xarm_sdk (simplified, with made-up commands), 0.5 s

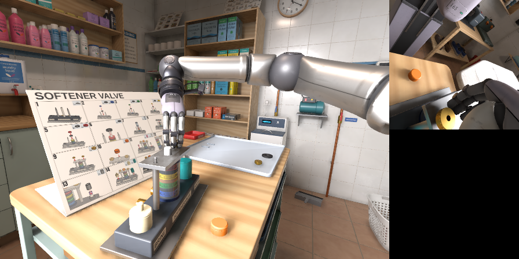R 489 -167 155, 0 0 -100, -62 79 0, 35, tips 13 16 104, 17 63 105, 4 63 105, -11 64 102. Base. Camera 229 191 271, 50 -84 -19, -86 -52 3
arm.set_servo_cartesian([489.5, -166.9, 154.9, -179.9, 0.1, -141.7])
arm.set_gripper_position(368)
arm.move_thumb(13.1, 15.7, 104.3)
arm.move_index(17.4, 63.2, 105.1)
arm.move_middle(3.5, 63.2, 104.9)
arm.move_ring(-10.9, 63.6, 102.1)
base.move(0.0, 0.0, 0.0)

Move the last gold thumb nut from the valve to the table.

arm.set_servo_cartesian([488.8, -167.3, 154.4, -180.0, 0.0, -206.6])
arm.set_gripper_position(374)
arm.move_thumb(12.9, 15.8, 104.3)
arm.move_index(17.3, 63.3, 105.0)
arm.move_middle(3.6, 63.2, 104.8)
arm.move_ring(-10.8, 63.2, 102.0)
base.move(-0.2, 0.0, 0.0)
